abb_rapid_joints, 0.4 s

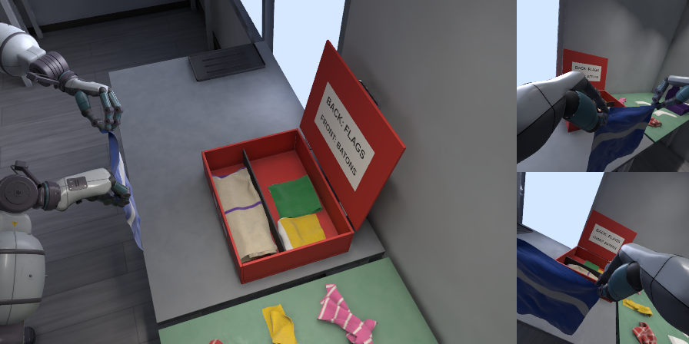R joints 93 50 -50 130 38 -85 65, 713 -129 322, 34 15 -93, 94 1 35, 0, tips 19 49 154, 31 63 155, 5 63 154. L joints 121 70 -94 118 94 -14 43, 715 137 322, 8 -79 -61, -93 17 -34, 0, tips 21 -52 151, 30 -69 154, 6 -70 152. Torso joints 406. Base. Camera 843 -872 1254, 20 59 -78, 95 -32 0
T_ROB_R: MoveAbsJ [92.8,49.6,-50.1,129.9,37.7,-84.8,64.9], vmax, fine, tool0;
T_ROB_R: g_MoveTo 0.0;
T_ROB_R: Set_thumb [19.3,49.1,153.8];
T_ROB_R: Set_index [30.8,63.3,155.2];
T_ROB_R: Set_middle [5.1,62.7,153.9];
T_ROB_L: MoveAbsJ [120.7,69.8,-94.2,118.1,93.7,-13.6,43.1], vmax, fine, tool0;
T_ROB_L: g_MoveTo 0.0;
T_ROB_L: Set_thumb [21.1,-51.5,150.9];
T_ROB_L: Set_index [29.5,-68.7,153.7];
T_ROB_L: Set_middle [5.7,-69.7,152.4];
Set_torso [406.2];
Set_base [0.0,0.0,0.0];

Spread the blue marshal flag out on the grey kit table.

T_ROB_R: MoveAbsJ [92.9,49.7,-50.1,129.9,37.7,-84.8,65.0], vmax, fine, tool0;
T_ROB_R: Set_thumb [23.0,67.4,147.6];
T_ROB_R: Set_index [29.5,50.5,149.8];
T_ROB_R: Set_middle [5.8,58.4,152.0];
T_ROB_L: MoveAbsJ [120.7,69.9,-94.2,118.2,93.5,-13.6,43.2], vmax, fine, tool0;
T_ROB_L: Set_thumb [23.3,-59.1,148.1];
T_ROB_L: Set_index [29.5,-61.3,151.0];
T_ROB_L: Set_middle [5.7,-69.5,152.3];
Set_base [-1.8,66.6,0.0];
